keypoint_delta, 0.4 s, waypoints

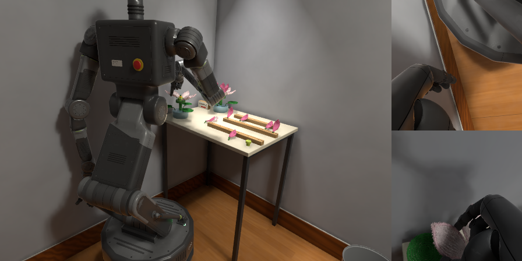R -147 337 1509, -25 97 -1, -9 -1 100, 27, tips 16 17 124, 15 74 126, 7 45 62, -10 43 56, -22 41 51. L -565 841 1034, -34 74 -59, -24 -67 -70, 96, tips 15 12 123, 21 -106 124, 4 -106 125, -13 -107 122, -28 -104 102. Base. Camera 1256, 1 36 93, 100 -3 0

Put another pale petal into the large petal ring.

R500505500499500514502501484t501515498i502485497m500499501r500500500l500500500 L501500500501499499498499500 B500500500
